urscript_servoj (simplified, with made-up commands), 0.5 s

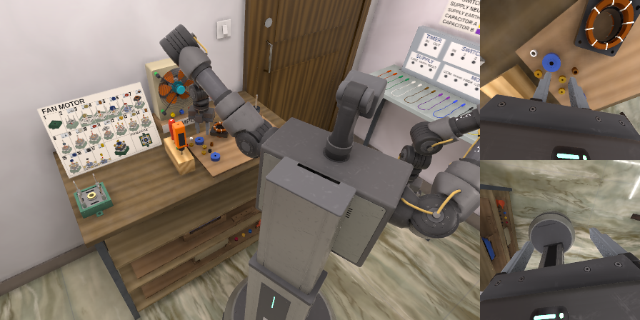R joints 127 15 -133 144 -43 0 -156, 342 -180 914, 0 0 -100, 0 -100 0, 110. L joints 1 128 -51 116 -33 17 -49, 236 645 911, 0 0 -100, 41 -91 -1, 34. Torso joints 675. Base. Camera -587 -133 1762, 61 42 -67, 58 -81 2
right: servoj([2.2248, 0.2695, -2.3296, 2.5068, -0.7568, 0.0006, -2.7242])
right: rq_move(0)
left: servoj([0.0193, 2.2266, -0.8851, 2.0201, -0.5742, 0.2881, -0.8604])
left: rq_move(176)
set_torso([0.675])
set_base([0.000, 0.000, 0.0000])

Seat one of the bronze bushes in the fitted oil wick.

right: servoj([2.2248, 0.2705, -2.3298, 2.5080, -0.7566, -0.0004, -2.7243])
left: servoj([-0.0449, 2.1639, -0.7822, 2.0923, -0.5990, 0.1767, -0.7934])
set_base([0.000, 0.000, -0.0001])
